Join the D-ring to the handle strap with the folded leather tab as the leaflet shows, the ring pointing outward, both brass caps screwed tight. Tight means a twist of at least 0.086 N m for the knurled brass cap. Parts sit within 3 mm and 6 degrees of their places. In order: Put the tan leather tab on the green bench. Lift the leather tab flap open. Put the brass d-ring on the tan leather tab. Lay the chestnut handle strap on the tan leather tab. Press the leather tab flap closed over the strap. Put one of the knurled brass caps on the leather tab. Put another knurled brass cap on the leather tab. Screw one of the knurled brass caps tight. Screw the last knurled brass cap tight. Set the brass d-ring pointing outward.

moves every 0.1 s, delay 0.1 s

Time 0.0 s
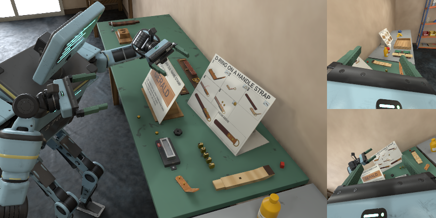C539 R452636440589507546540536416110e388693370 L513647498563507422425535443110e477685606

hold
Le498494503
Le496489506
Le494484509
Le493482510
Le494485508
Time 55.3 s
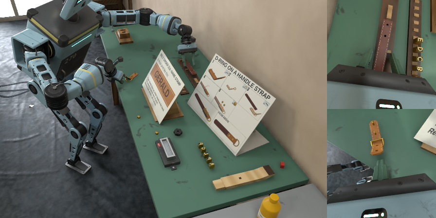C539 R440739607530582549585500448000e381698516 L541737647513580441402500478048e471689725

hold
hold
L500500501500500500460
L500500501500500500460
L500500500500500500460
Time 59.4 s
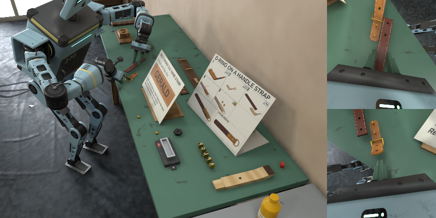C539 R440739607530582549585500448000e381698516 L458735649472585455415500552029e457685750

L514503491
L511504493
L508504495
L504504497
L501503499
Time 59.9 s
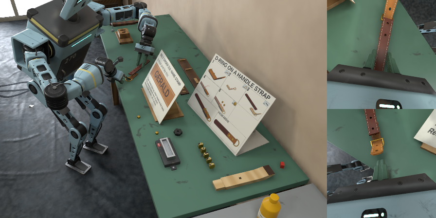C539 R440739607530582549585500448000e381698516 L464737646473585455414500551029e460686746

hold
hold
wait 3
L500502500
L500504500
L500505500
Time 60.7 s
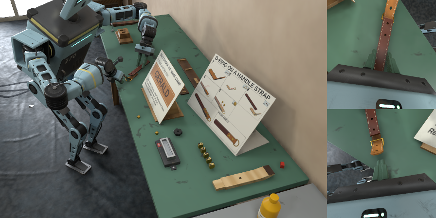C539 R440739607530582549585500448000e381698516 L464738646473585455414500551029e460686746

L500506500
L500506500
L500506500
L500505500
L500505500
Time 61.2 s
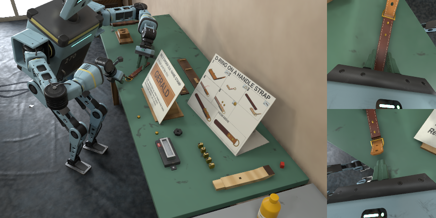C539 R440739607530582549585500448000e381698516 L464741646473585455414500551029e460687745

L500504500
L500500500
hold
hold
hold
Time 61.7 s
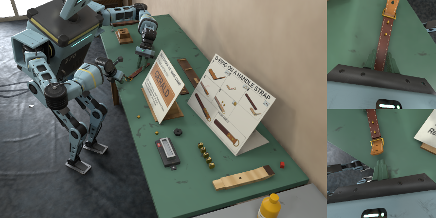C539 R440739607530582549585500448000e381698516 L464742646473585455414500551029e460688745

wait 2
R501500501
R503499507
R506497513500499500500
R509492517
R511488518500499500500
R511487518
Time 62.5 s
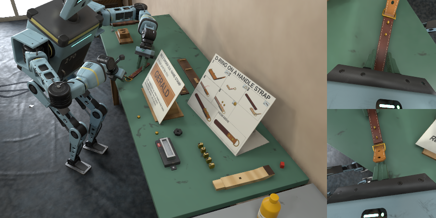C539 R442737612529582549586500449000e385698519 L464742646473585455414500551029e460688745

R511489518
R512493519
R512498520
R512502520
R512505519
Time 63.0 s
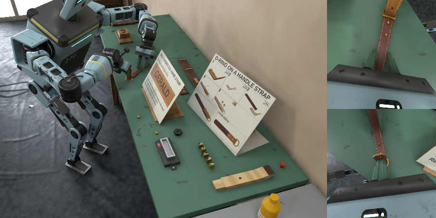C539 R448733622529582550586500449000e395696527 L464742646473585455414500551029e460688745

R512506520e515500517
R512506519
R510507515
R507509511
R504507507
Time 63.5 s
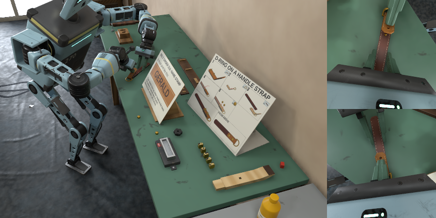C539 R454736632529582550586501449000e403697536 L464742646473585455414500551029e460688745

R502504504
R501502501
hold
hold
hold
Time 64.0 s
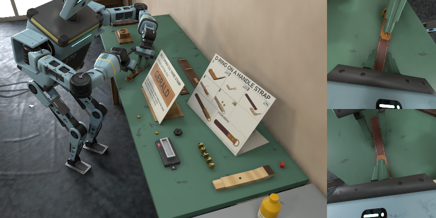C539 R455738634529582550586500449000e404698538 L464742646473585455414500551029e460688745

hold
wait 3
R500502500
R500503499
R500504499
R500504499
